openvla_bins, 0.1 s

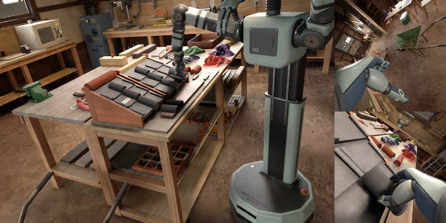R 73 -274 1812, -18 81 56, 43 -45 78, 43, tips 13 11 105, 17 67 105, 2 67 105, -11 66 102. L 203 -271 844, 14 89 44, 77 -38 52, 81, tips 13 10 103, 18 -89 104, 3 -89 105, -11 -90 102. Base. Camera 1516, -14 -89 -44

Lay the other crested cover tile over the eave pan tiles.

127 131 130 129 126 128 91 128 128 128 128 128 128 128 128 128 128 128 128 128 128 128 128 128 128 255 128 128 128 128 128 128 128 128 128 128 128 128 128 128 128
